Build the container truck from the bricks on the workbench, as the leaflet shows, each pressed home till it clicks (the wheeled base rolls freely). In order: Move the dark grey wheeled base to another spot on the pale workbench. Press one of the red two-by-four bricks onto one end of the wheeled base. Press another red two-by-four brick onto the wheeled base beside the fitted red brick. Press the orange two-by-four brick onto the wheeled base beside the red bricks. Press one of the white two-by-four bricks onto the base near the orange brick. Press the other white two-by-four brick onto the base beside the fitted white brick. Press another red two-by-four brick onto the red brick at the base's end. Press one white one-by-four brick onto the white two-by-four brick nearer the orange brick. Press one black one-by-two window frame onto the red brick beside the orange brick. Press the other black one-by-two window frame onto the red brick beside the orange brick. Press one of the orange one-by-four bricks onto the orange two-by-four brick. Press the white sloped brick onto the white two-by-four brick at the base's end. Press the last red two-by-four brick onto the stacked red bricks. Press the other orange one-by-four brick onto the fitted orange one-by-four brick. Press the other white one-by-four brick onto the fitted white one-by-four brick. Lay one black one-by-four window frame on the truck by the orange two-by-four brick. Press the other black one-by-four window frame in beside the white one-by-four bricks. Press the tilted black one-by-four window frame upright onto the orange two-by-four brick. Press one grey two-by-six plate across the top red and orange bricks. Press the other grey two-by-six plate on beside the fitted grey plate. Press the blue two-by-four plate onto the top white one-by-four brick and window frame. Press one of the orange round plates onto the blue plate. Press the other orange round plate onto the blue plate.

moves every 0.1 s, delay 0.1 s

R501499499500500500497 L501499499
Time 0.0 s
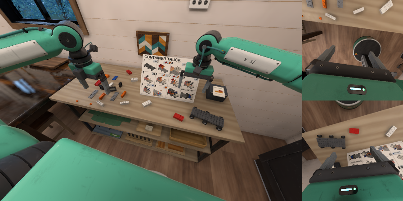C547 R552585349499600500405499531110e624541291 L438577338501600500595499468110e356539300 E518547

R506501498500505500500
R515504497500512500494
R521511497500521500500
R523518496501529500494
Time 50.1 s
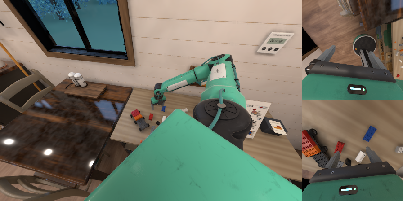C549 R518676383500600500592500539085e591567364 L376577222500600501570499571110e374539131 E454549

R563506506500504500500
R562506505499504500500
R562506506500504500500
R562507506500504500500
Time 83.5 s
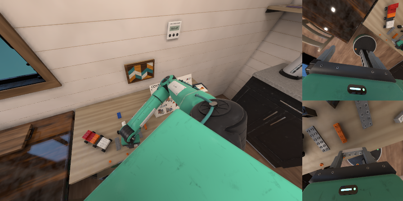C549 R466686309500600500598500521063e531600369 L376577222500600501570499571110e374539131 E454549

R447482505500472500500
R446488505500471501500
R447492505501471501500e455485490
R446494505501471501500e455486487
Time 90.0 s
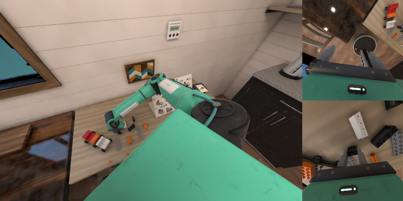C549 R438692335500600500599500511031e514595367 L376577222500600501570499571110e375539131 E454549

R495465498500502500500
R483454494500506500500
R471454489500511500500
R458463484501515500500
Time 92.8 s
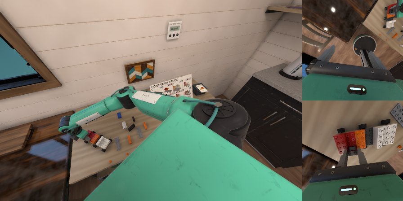C549 R387680317500600499593500463031e473596340 L376577223500600501570499571110e375539132 E454549

hold
hold
hold
hold
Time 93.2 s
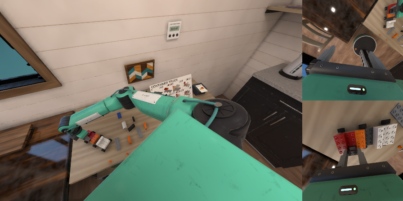C549 R387680318500600500593500463031e472596340 L376577223500600501570499571110e374539132 E454549

R503504499
R503500500500500500510
R502499500
hold
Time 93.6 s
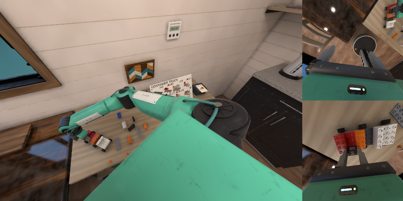C549 R387680317500600500593500463041e473596340 L376577223500600501570499571110e375539132 E454549

hold
R502495500
R502484500
R504473502500498500500
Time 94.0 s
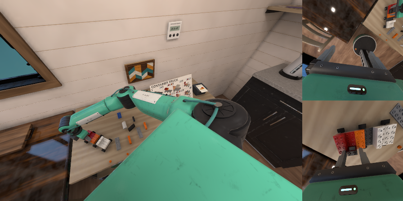C549 R388679317500600500593500463041e473596341 L376577222500600501570499571110e375539131 E454549

R520476513500485499500
R538486524500471499504
R545495529499465500500
R543499527499466500500
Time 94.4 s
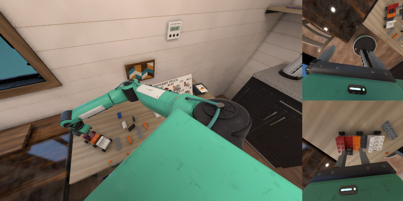C549 R396670323500600500599500484045e481590351 L376577223501600501570499571110e375539132 E454549

R540501525500467499500
R537502523500468499503
R536503521500467499500
R534503521500467499500
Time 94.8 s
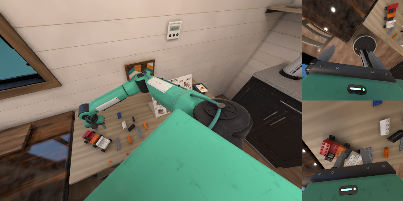C549 R412671333500600500594500534048e496587362 L376577222500600501570499571110e375539131 E454549

R533503521500468500500
R533504521499468500504
R532504520499467499500
R532504520500467499500e525489511
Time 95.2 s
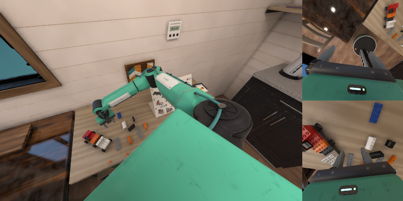C549 R427673342500600500567500574052e509584369 L376577222500600501570499571110e375539131 E454549

R533503520500467500500
R534504521500467500500
R535505522500468500500
R536506523500468500500
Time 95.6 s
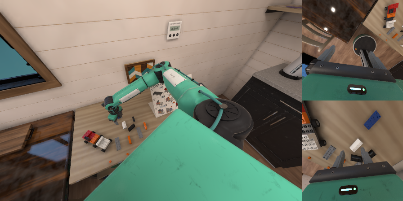C549 R440674351500600500523500597052e521580374 L376577222500600501570499571110e375539131 E454549

R538509524500467499500
R538510523500469499500
R533513520500475499500
R524514514500483500500
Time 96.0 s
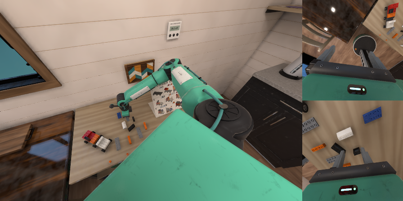C549 R458679362500600500471500596052e538578376 L376577222500600501570499571110e374539131 E454549

R514510508500491500500
hold
hold
hold
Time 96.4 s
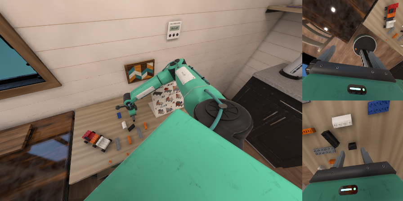C549 R462683365500600500460500592052e540578376 L376577222500600501570499571110e374539131 E454549

hold
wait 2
R500499499
hold
hold
